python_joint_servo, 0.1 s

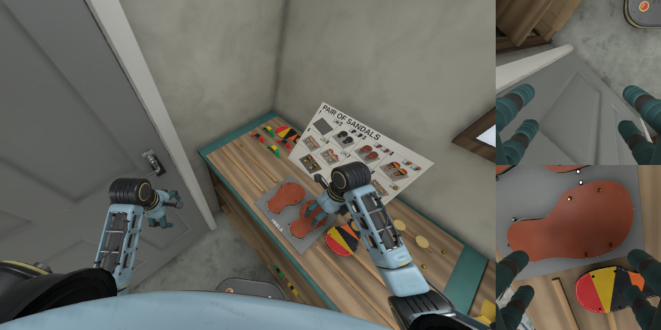R joints 6 23 -17 112 26 -112 84, 390 -225 969, -4 -1 -100, 51 -86 -1, 86, tips 18 -51 131, 19 51 131, -19 51 131, -19 -51 131. L joints -19 10 12 128 15 -100 -4, 342 314 962, 18 -1 -98, -98 0 -18, 76, tips 18 47 131, 19 -46 131, -19 -46 131, -19 47 131. Torso joints 875. Base. Head 6 53. Camera 126 8 1567, 60 7 -80, 11 -99 0
right.servo_j([0.111, 0.404, -0.301, 1.954, 0.452, -1.951, 1.474])
right.gripper.move(0.086)
right.move_thumb(0.018, -0.051, 0.131)
right.move_index(0.019, 0.051, 0.131)
right.move_middle(-0.019, 0.051, 0.131)
right.move_ring(-0.019, -0.051, 0.131)
left.servo_j([-0.338, 0.169, 0.218, 2.235, 0.261, -1.742, -0.069])
left.gripper.move(0.076)
left.move_thumb(0.018, 0.047, 0.131)
left.move_index(0.019, -0.046, 0.131)
left.move_middle(-0.019, -0.046, 0.131)
left.move_ring(-0.019, 0.047, 0.131)
torso.move(0.875)
base.move(0.000, 0.000, 0.000)
head.move(0.111, 0.926)

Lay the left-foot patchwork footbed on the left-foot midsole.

right.servo_j([0.012, 0.359, -0.150, 1.999, 0.396, -1.981, 1.728])
right.move_index(0.019, 0.052, 0.131)
left.servo_j([-0.338, 0.169, 0.217, 2.235, 0.260, -1.742, -0.069])
left.move_thumb(0.018, 0.046, 0.131)
left.move_ring(-0.019, 0.046, 0.131)
base.move(0.000, 0.000, 0.001)
